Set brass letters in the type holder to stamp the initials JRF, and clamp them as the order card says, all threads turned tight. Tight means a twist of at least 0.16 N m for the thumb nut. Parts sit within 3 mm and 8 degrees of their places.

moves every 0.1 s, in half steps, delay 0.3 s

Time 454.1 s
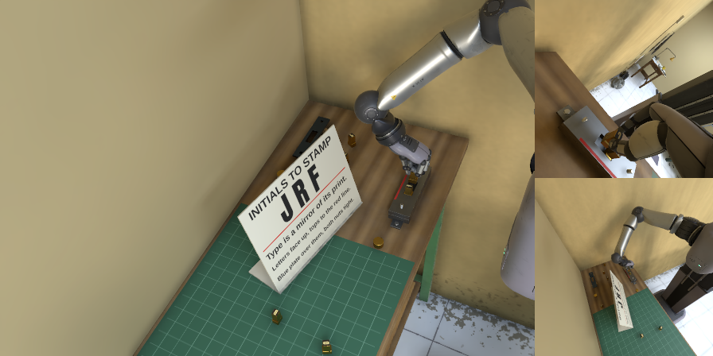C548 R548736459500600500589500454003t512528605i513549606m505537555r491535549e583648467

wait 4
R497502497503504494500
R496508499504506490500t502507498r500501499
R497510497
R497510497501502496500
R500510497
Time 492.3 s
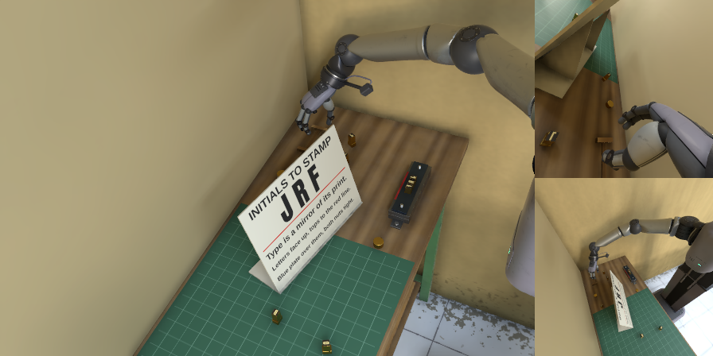C548 R496729497500600500407500462044t512511605i520568605m506568605r492534555e573662467

B482458559
B485466549
B490476534
B495489517
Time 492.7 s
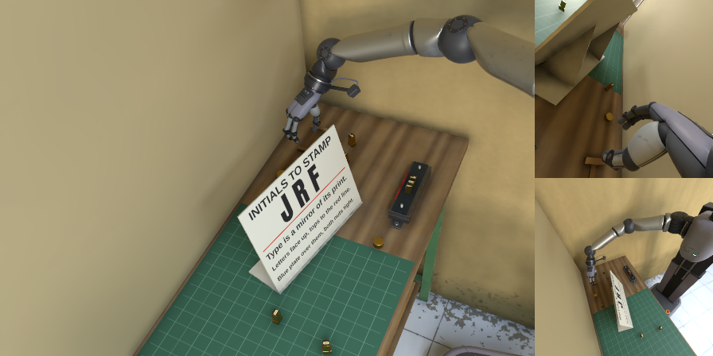C548 R488729491500600500416500445044t512511605i520568605m506568605r492534555e569662475

hold
hold
hold
hold
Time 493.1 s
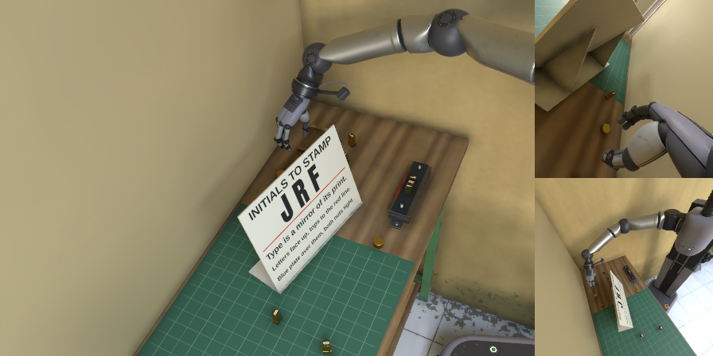C548 R483730487500600500423500436044t512511605i520568605m506568605r492534555e565661480

hold
hold
hold
R487514495500514500500
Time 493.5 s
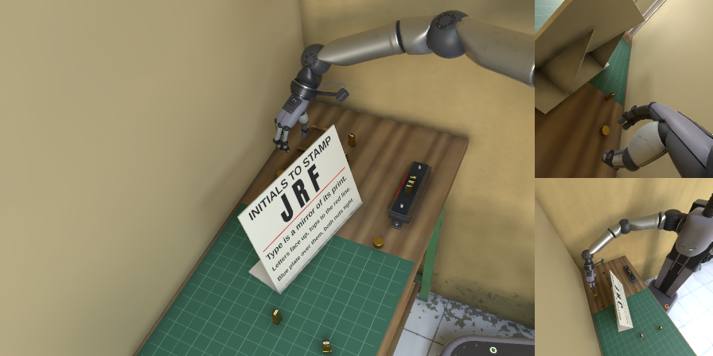C548 R482729486500600500423500437044t512511605i520568605m506568605r492534555e565661480

R473532495500530500500
R458552487500548500500
R452558479500558500500
R458552469500552500500
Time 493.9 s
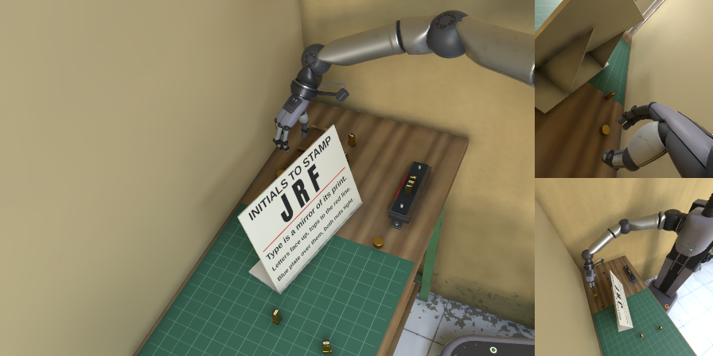C548 R482730486500600500421500438044t512511605i520568605m506568605r492534555e564662479

R471540468501542502500
R486522476501524502500
hold
hold
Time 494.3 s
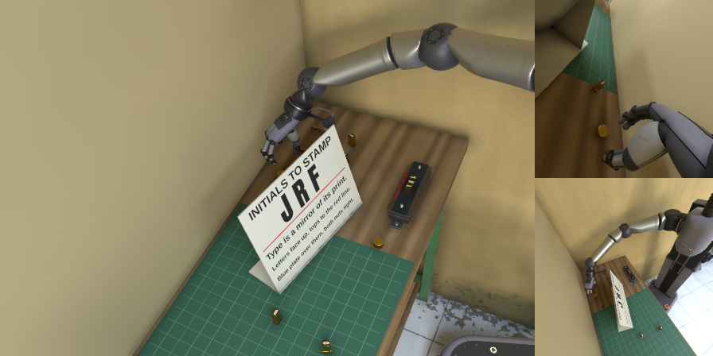C548 R474740483500600500406500466044t512511605i520568605m506568605r492534555e560665474

hold
hold
hold
hold
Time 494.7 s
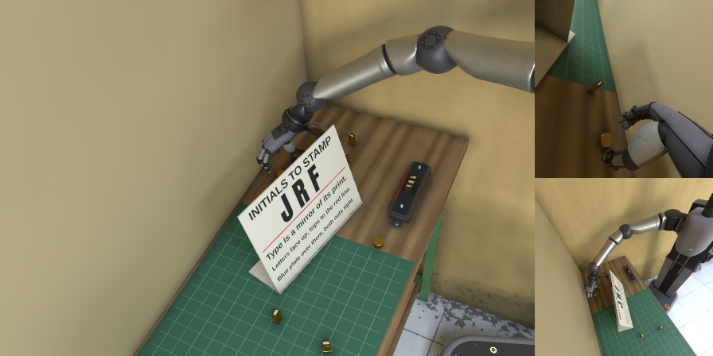C548 R472743480500600500403500476044t512511605i520568605m506568605r492534555e558665473

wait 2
R502506499t500505500i500495500m500495500
R501514497
R501520497t500505500i500495500m500495500
R501522497t500504500i500495500m500495500
R501522497t500504500i500495500m500495500
R504522498t500504500i500495500m500495500
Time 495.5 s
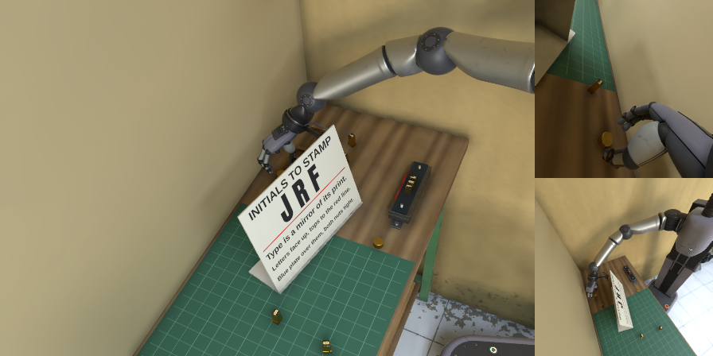C548 R472744480500600500403500476038t513514605i520564605m506564605r492534555e558666473

R501516497t500504500i500495500m500495500
R501510497t500504500i500495500m500495500
Rt500505500i500495500m500495500
Rt500505500i500495500m500495500
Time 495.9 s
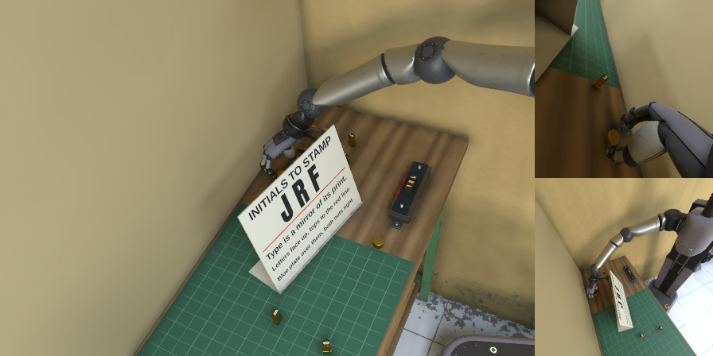C548 R472749480500600500403500476027t513519605i520558605m506559605r492534555e557670471

R502498499t500501500i500499500m500499500
Rt500505498i500498499m500498499
Rt501511497i499496498m499496498r500500498
Rt501514496i499494498m499494497
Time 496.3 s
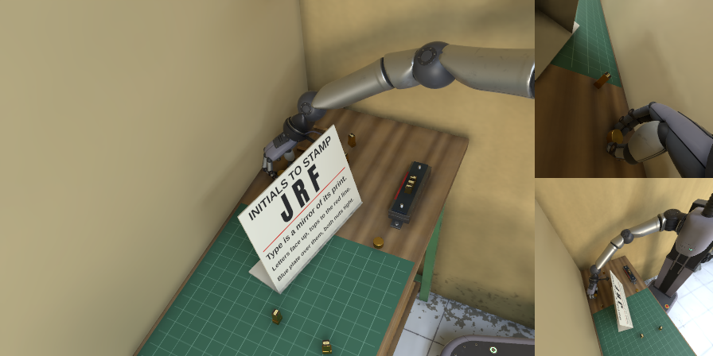C548 R472750480500600500403500476019t513522605i520553606m506553606r492534555e557671470

Rr500500498
Ri499493499r500500498
Ri499493498r500500498
R501494497r500500498
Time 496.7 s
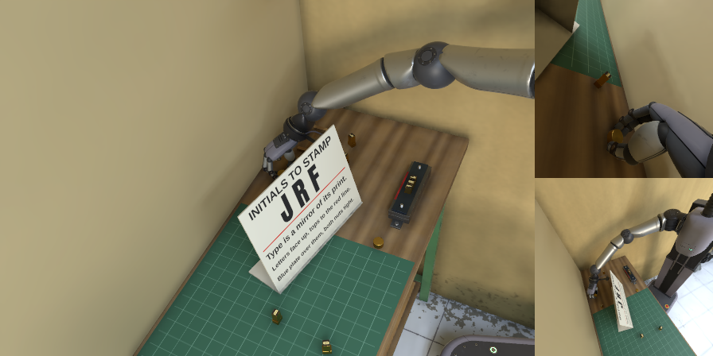C548 R472750480500600500403500476017t513524604i520553605m505553605r492534554e557671470

R502476499
R508458507502496499500r500500498
R527450532502480499500
R551452555500462500500
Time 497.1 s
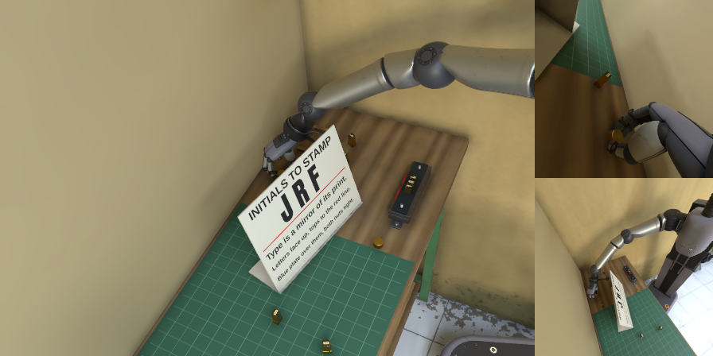C548 R472750480500600500403500476016t513524604i520553605m505552605r492534551e557671470

R580454563500438500500r500501498
R601456556500422500500
R605458529500410500500
R602464504499406498500
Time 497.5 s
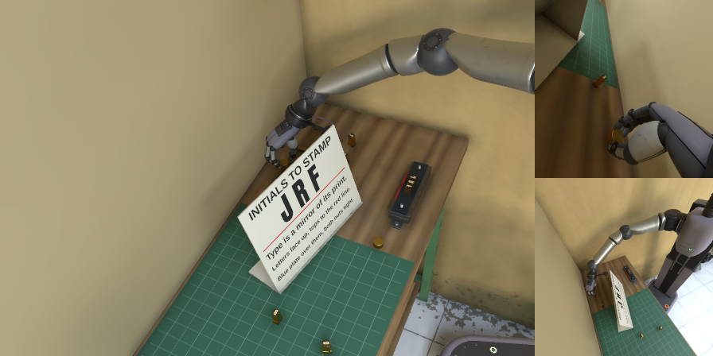C548 R476743485500600501406500466016t513524604i520553605m505552605r492534549e560667475

R591472480497406499500r500501499
R584480468499406498500
R577486458499406498500e513494509
R572488451499406498500
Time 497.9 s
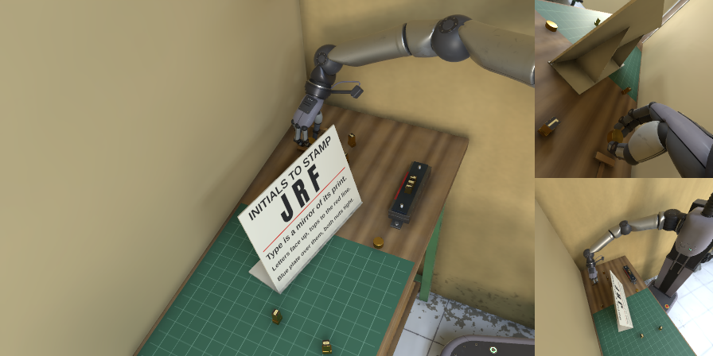C548 R494736493500600501436501423016t513524604i520553605m505552605r492535548e568665481

R570490448499406498500
R565492446500408500500
R560494446500414500500
R552496452501424497500
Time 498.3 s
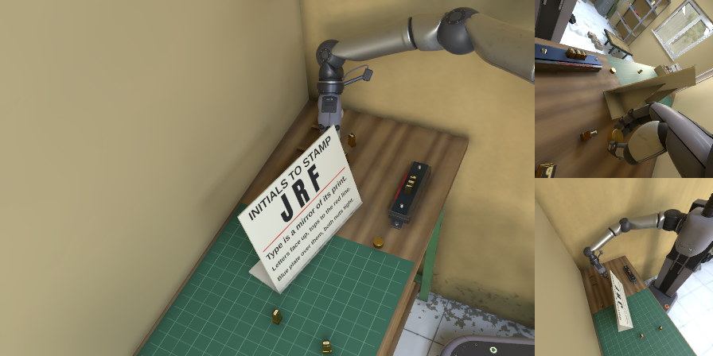C548 R508733486500600500489500401016t513524604i520553605m505552605r492536547e571663484

R542496462501440497500
R529498473499458498500
R516498483500476500500
hold
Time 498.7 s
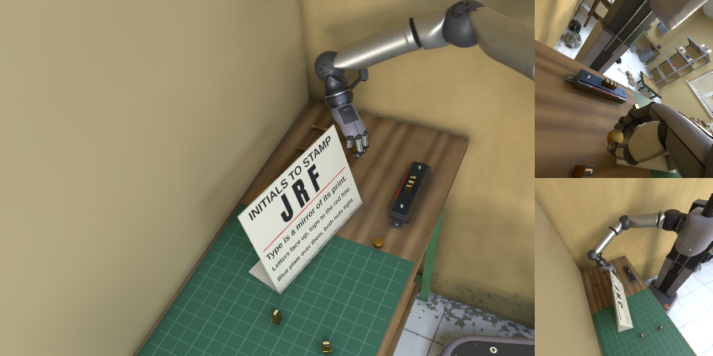C548 R519732477499600500543500410016t513524604i520553605m505552605r492536547e573660485

hold
R501498497
hold
hold
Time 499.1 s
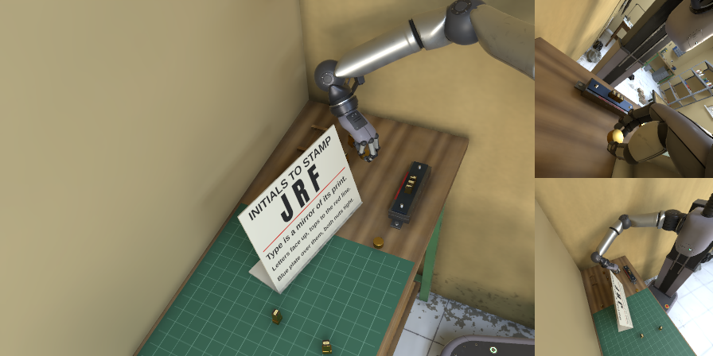C548 R523732474500600500560500420016t513524604i520553605m505552605r492536547e573659485

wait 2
R503498501 B501501500
R504498503 B501503500
R504498505 B501504499
R505498506 B502505499
R507498510 B502506499
R507498514 B503507499
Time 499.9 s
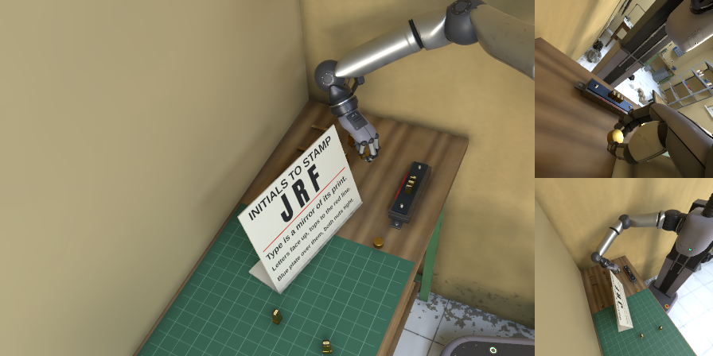C548 R522732474500600500560500420016t513524604i520553605m505552605r492536547e573659485

R510498515 B503508499
R511498517500498500500 B503510499
R512498519 B504511499
R512496521i498492498m501496499 B504511499
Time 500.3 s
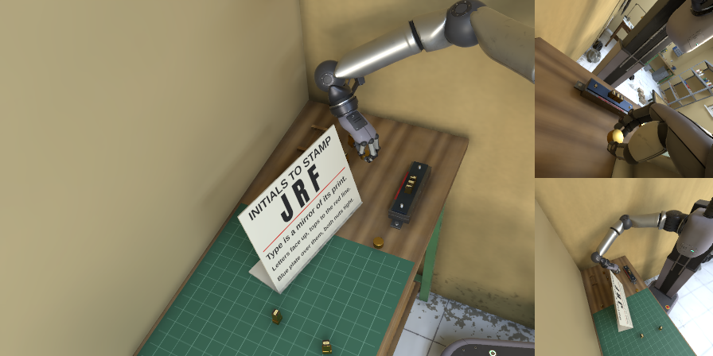C548 R522732474500600500559500419016t513524604i520553605m505552605r492536547e573659483

R512498523 B504512499
R513498527 B505513498
R515498526 B505514498
R515498526 B505514498
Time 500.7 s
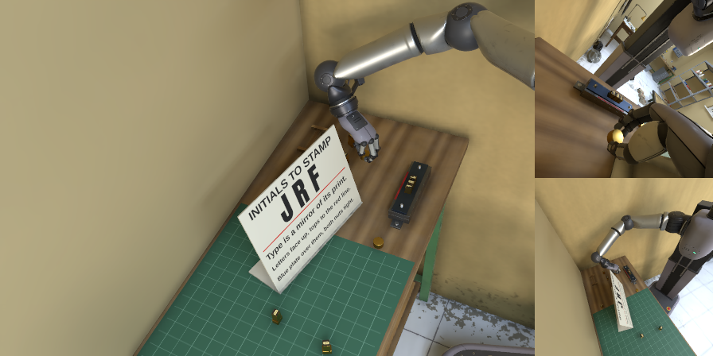C548 R522732473500600500560500420016t513524604i520553605m505552605r492536547e572659480

R516498528500498500500 B505514498
R517498529e511508504 B506515498
R515498530 B506516499
R515498530 B506516499
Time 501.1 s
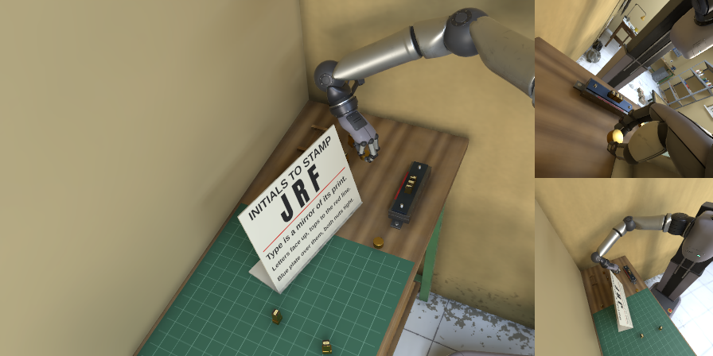C548 R522732473500600500559500419016t513524604i519553606m506553605r492536547e571659475

R515498530 B505515498
R517498529 B505515498
R518498531 B506516498
R517498529502498499500 B506516498
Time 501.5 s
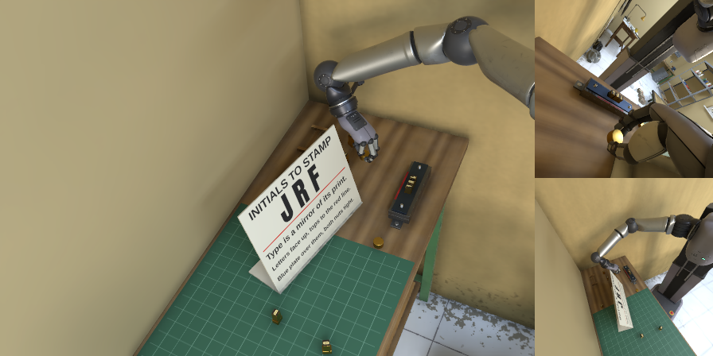C548 R522732473500600500560500420016t513524604i519553606m506553605r492536547e570660469

R515498528 B506515498
R515498528 B505514498
R516498530 B505514498
R515498528 B505514498
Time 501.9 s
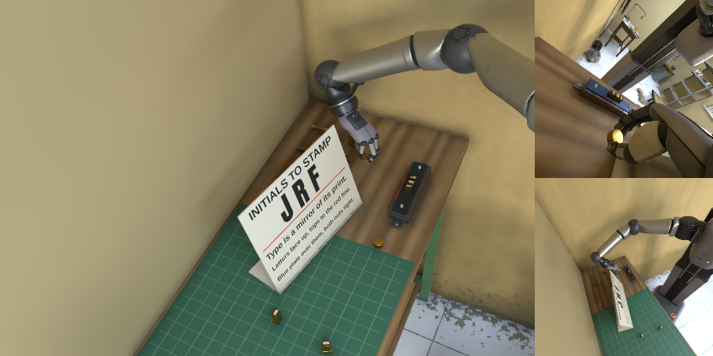C548 R522732473500600500559500419016t513524604i519553606m506553605r492536547e568660463

R515498524500498500500 B505513499
R512498523 B504512499
R512498523 B504511499
R513498520 B504510498
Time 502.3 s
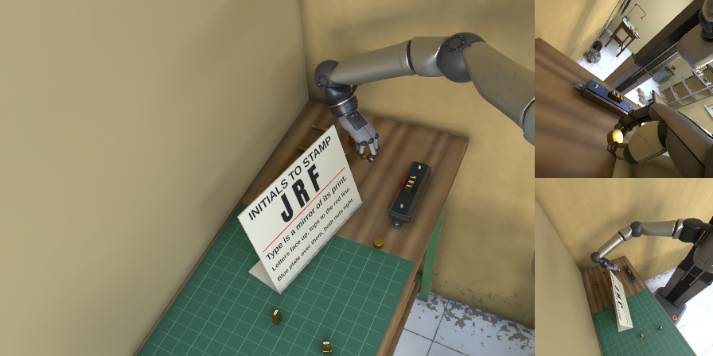C548 R523732474500600500559500419016t513524604i519553606m506553605r492536547e565660458

R511498517 B504509499
R510498515 B503509499
R507498514 B502508499
R508498511 B502506499
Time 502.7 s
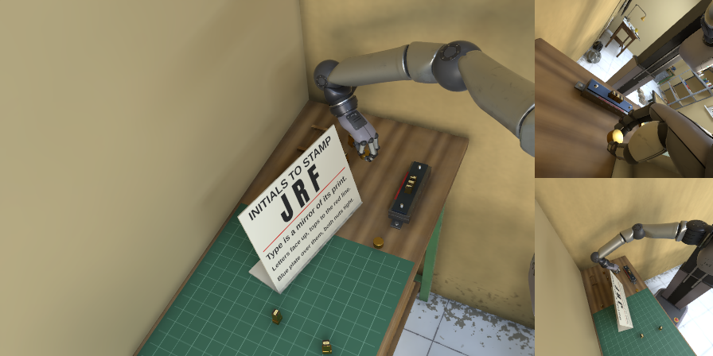C548 R523732474500600500559500420016t513524604i519553606m506553605r492536547e562661453

R506498508 B502505500
R504498507 B502504500
R502498504
hold
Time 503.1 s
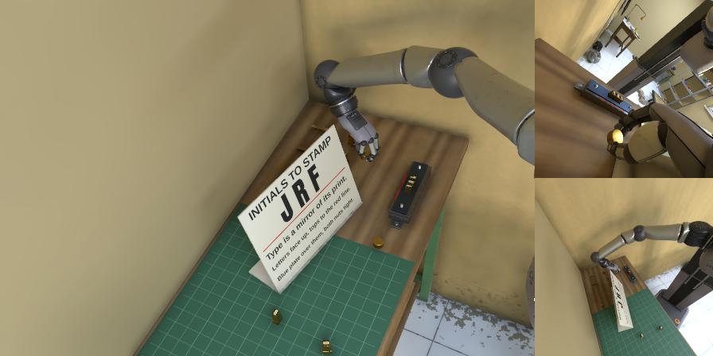C548 R523732474500600500559500420016t513524604i519553606m506553605r492536547e560661450

hold
hold
hold
R503498496
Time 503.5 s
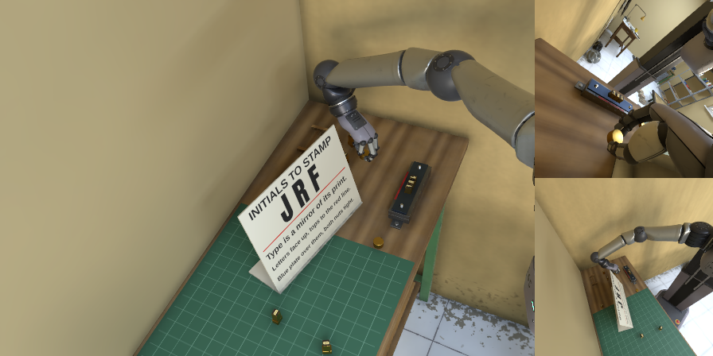C548 R522732474501600500559500420016t513524604i519553606m506553605r492536547e559662449

R518498495500506500500
R537498494500512500500
R563498491501520502500
R582498488501526502500
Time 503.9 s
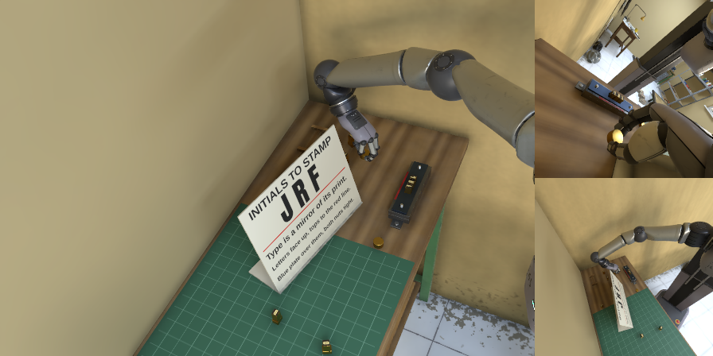C548 R523732474501600500559500419016t513524604i519553606m506553605r492536547e559662449

R599496486500532500500
R609500483500534500500
R600508483500534500500
R583520485498528501500
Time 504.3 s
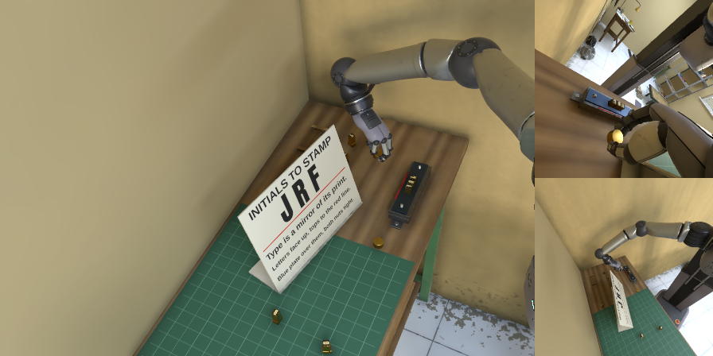C548 R532732473500600501550501413016t513524604i519553606m506553605r492536547e572658453

R553528490498518501500
R528532494t501512497i499492497m499494498
R510522497
R502510499
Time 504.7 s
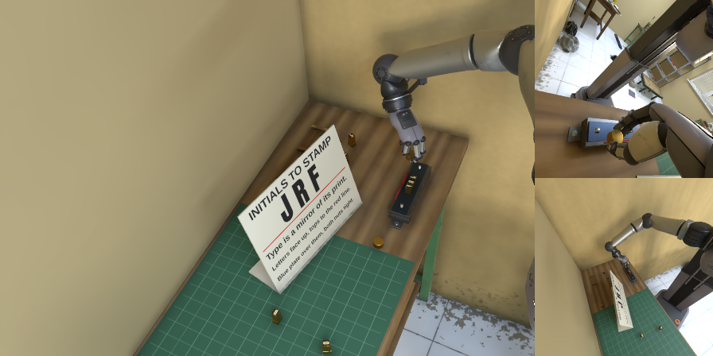C548 R550734471500600501532501405016t513524604i519553606m506553605r492536547e593657454

hold
hold
R499498498
hold
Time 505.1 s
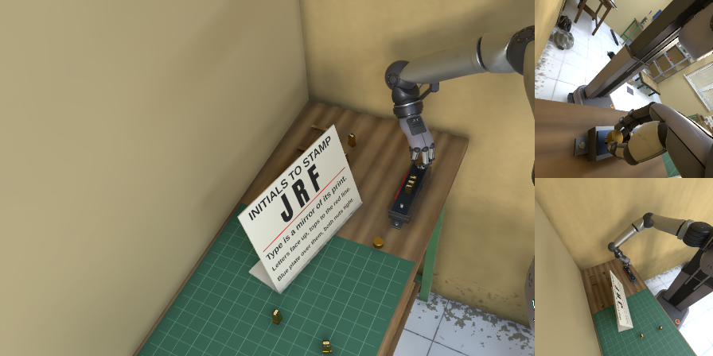C548 R554738470500600500528500404016t512523604i520552605m505552605r492536547e595657454

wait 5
R497498499
hold
hold
hold
R500504496
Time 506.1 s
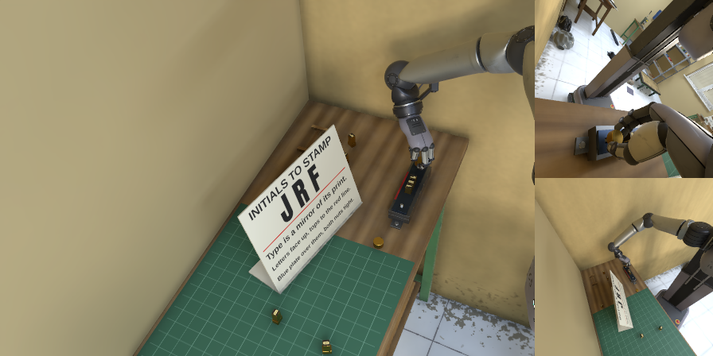C548 R554738470500600500528500404016t512523604i520552605m505552605r492536547e595657454

R500508496
R500510496
R499506498
R499504498
R499504498
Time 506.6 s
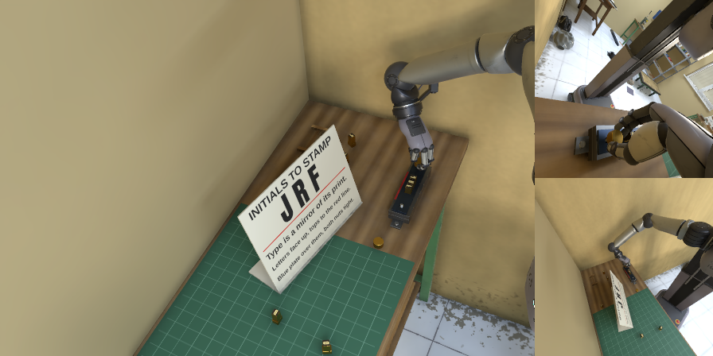C548 R553739470500600500528500404016t512523604i520552605m505552605r492536547e594657454

R499506498
R499506498
hold
hold
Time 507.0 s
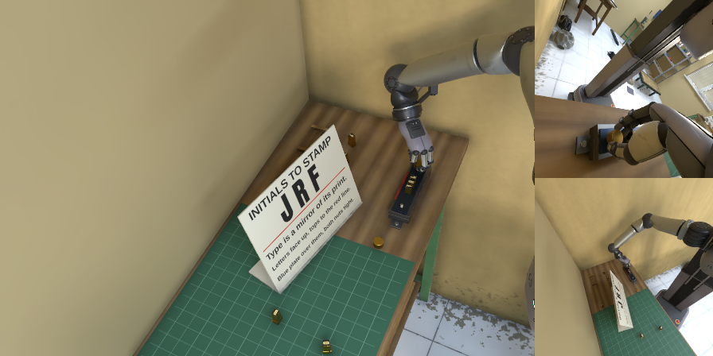C548 R553741470500600500528500404016t512523604i520552605m505552605r492536547e593657454

hold
R498498496
hold
hold
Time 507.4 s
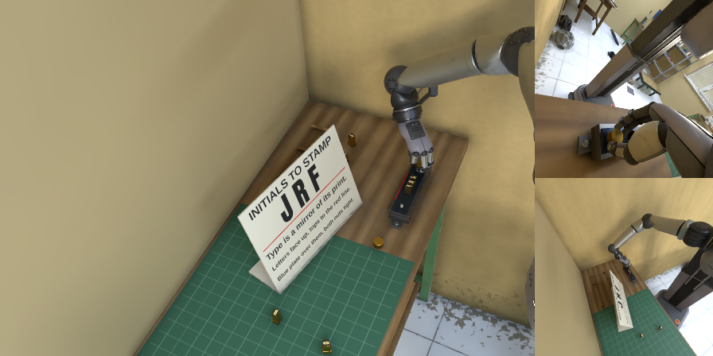C548 R553742470500600500528500404016t513523604i520552605m505551605r492536547e592658454

hold
R499496498500538500500t501514496m500496498
R498494501500576500500
R498494501500610500500
R500494500500622500500
R499494498500630500500m500495498e594482477
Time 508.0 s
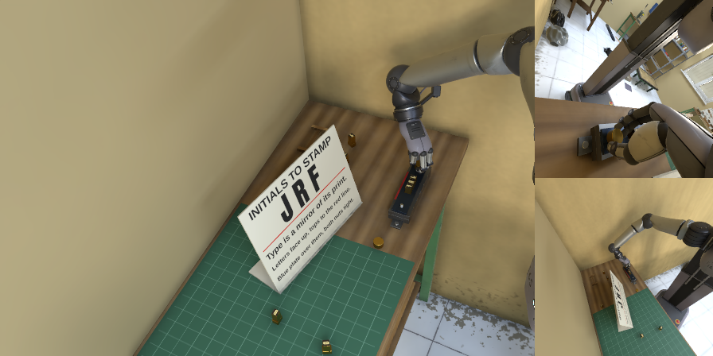C548 R553742470500600500516500401016t513523604i520552605m505551605r492536547e593658454

R499494498500630500500
R499494498500630500500
R498494496501630502500
R497496495501628502500
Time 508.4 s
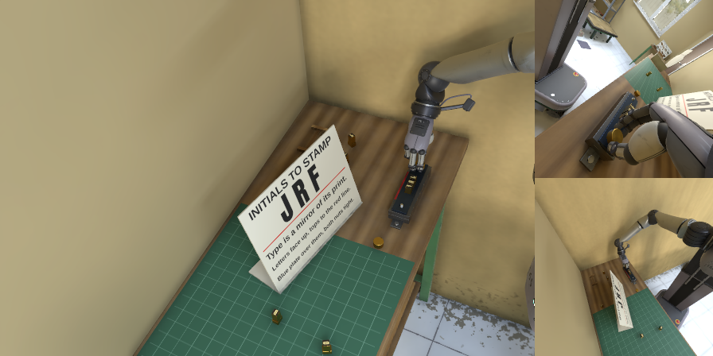C548 R553742471500600501443501418016t512524604i520553605m505552605r492536547e607656451

R496498493501624502500
R499500494501608502500t505514496m500494497
R502502495499590503500
R503504494499578503500e437436518
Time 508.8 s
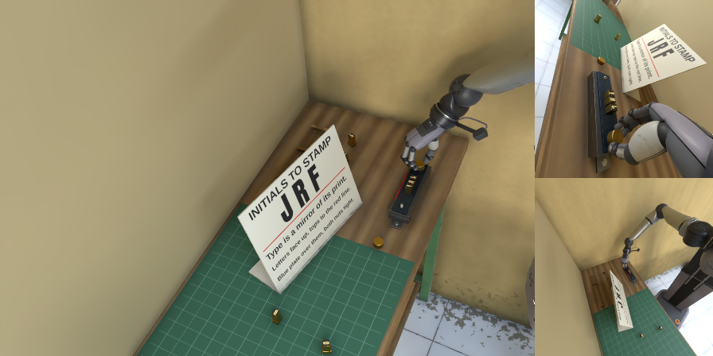C548 R554742471501600501401501485016t510524604i520552605m505552605r492536547e621650445

R504502495500580500500e434450517
R504500495500586500500
R503498494499592498500
R502498492499596498500
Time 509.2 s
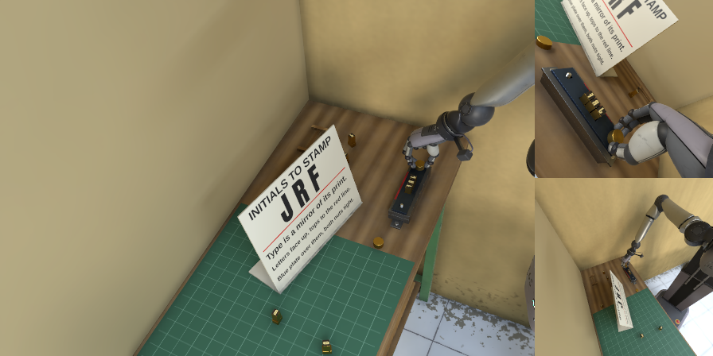C548 R554742471499600500409499542016t511524604i520552605m505552605r492536547e616637446

R502498490499602498500
R502498490499610498500
R499498489499620498500
R495498491499626498500t503512497i498490497
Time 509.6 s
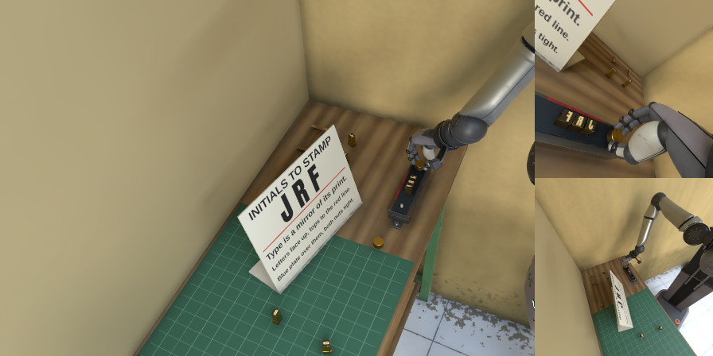C548 R554742471499600500448499585016t512525604i520553605m505553605r492536547e607634448

R494498492499628498500
R494498494499630498500
R493498495497630499500
R494498497498630501500
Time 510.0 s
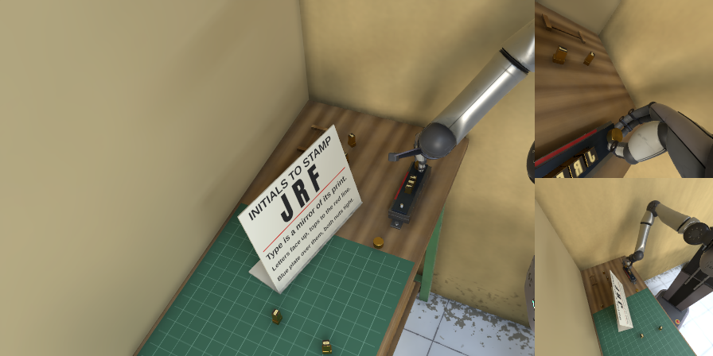C548 R554742470499600501521499598016t513525604i520554606m505553605r492536547e603642452

R494498497500630500500
R495496498500632500500
R495496498500632500500
R496496500501630502500
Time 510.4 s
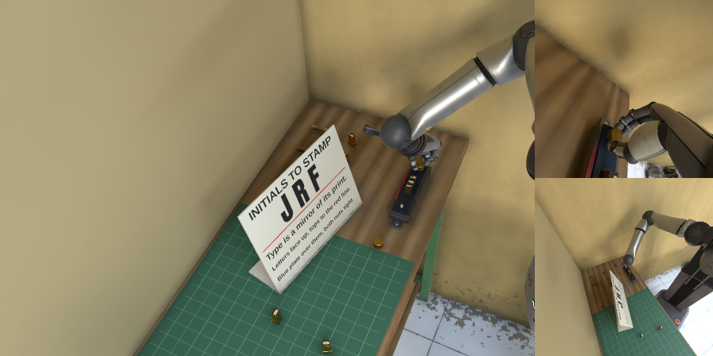C548 R554742470500600500586500551016t514524605i520554606m505552605r492536547e596654454

R496496500500630500500
R496496502500630500500
R496496502500630500500
R499496503503630501500
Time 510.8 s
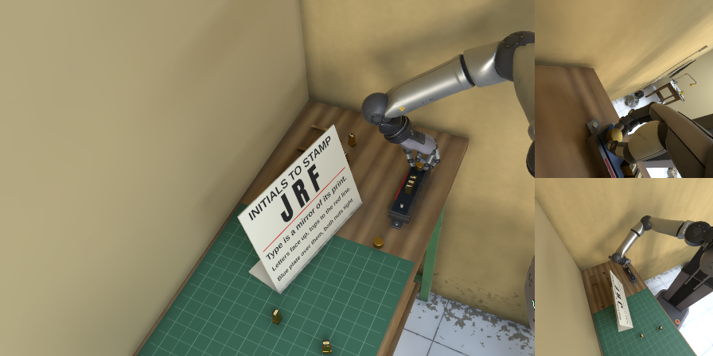C548 R553742470500600500596500471016t514524605i520554605m505552605r492536547e590660454

R501498502503630501500
R501498502503630501500
R502498499500620500500
R501498497500602500500
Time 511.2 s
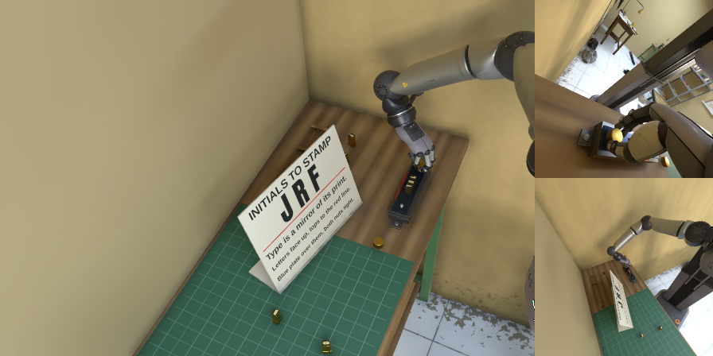C548 R553742470500600500544500410016t514524605i520554606m505552605r492536547e590660454

R501498497500566500500t501513496
hold
hold
Re494488501
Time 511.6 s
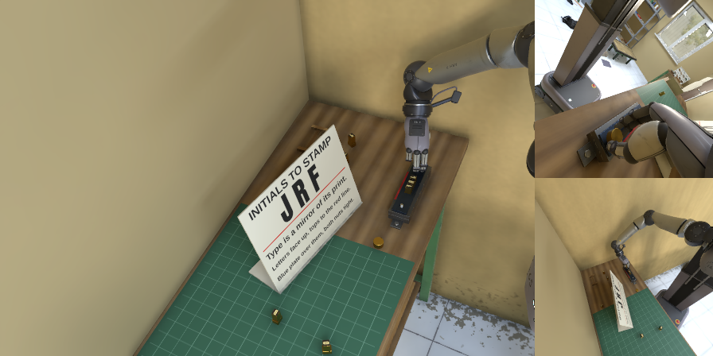C548 R553742471501600500475500403016t514524605i519553605m505552605r492536547e597654454

hold
Rt501510498i499494498m500496499
R501496497t500503500i500498500m500499500
R501494497501492502500t500499500i500501500m500501500
R500494500501458502500t500498500i500502500m500502500
R500494500500422500500t500497499i500503499m500503499
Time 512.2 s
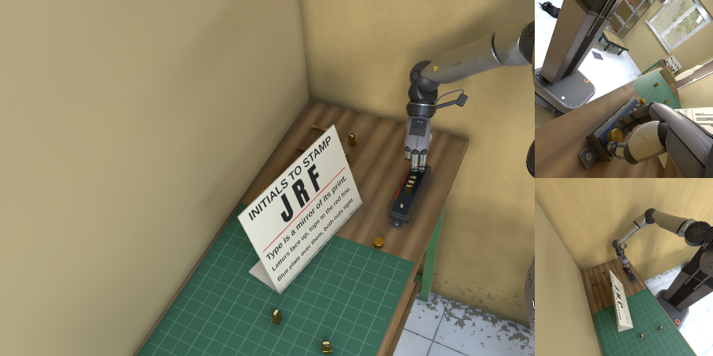C548 R553742471500600500468500405016t513523605i519553605m505552605r492536547e599652453

R498496501500392500500t500496500i500505500m500505500
R497496499502378499500t500497500i500505500m500506500r500499504
R497498499502370499500
R498498496501368497500r500499504
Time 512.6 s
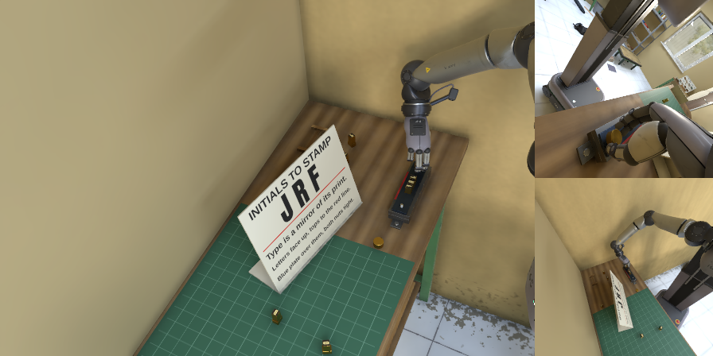C548 R554741471499600500498500400022t512520605i520556605m505555605r492536547e597654454

R498498496501368497500r500499504
R498498496499368498500r500499504
R498498496500368500500
R500498496500368500500r500500502
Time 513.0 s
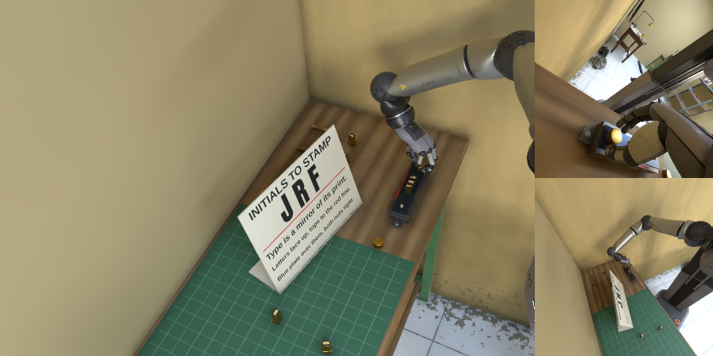C548 R553741471500600500572500430029t512518605i520560605m505560605r492535551e590659454

R503498496500370500500r500500501
R501498497500370500500
R501498497500370500500
R500498496500368500500
